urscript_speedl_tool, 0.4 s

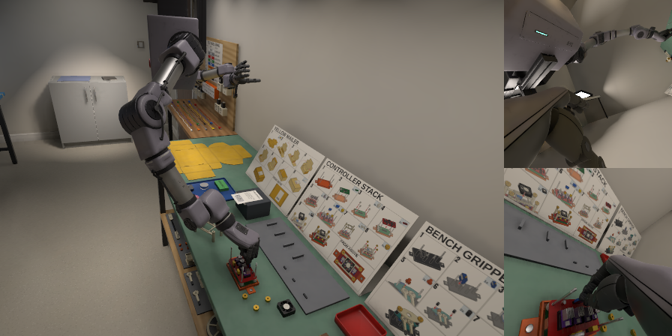R 38 670 704, 12 98 -16, 97 -14 -17, 0, tips 11 47 124, 21 49 125, 5 45 63, -12 43 56, -28 40 51. L 21 230 1455, 87 -18 -46, 49 39 78, 96, tips 15 12 123, 26 -105 124, 5 -106 125, -16 -106 122, -40 -102 103. Base. Camera 727, 3 44 90, 100 -7 0

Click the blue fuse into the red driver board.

speedl(in_tool([-0.007, 0.009, -0.028, 0.00, 0.00, 0.00]), a=5) # right
rq_move(255) # right
set_thumb([0.000, -0.012, 0.006]) # right
set_index([0.001, 0.016, 0.009]) # right
set_middle([0.000, 0.000, 0.000]) # right
set_ring([0.000, 0.000, 0.000]) # right
set_little([0.000, 0.000, 0.000]) # right
speedl(in_tool([0.000, 0.000, 0.000, 0.00, 0.00, 0.00]), a=5) # left
rq_move(0) # left
set_thumb([0.000, 0.000, 0.000]) # left
set_index([0.000, 0.000, 0.000]) # left
set_middle([0.000, 0.000, 0.000]) # left
set_ring([0.000, 0.000, 0.000]) # left
set_little([0.000, 0.000, 0.000]) # left
set_base([0.000, 0.000, 0.000])
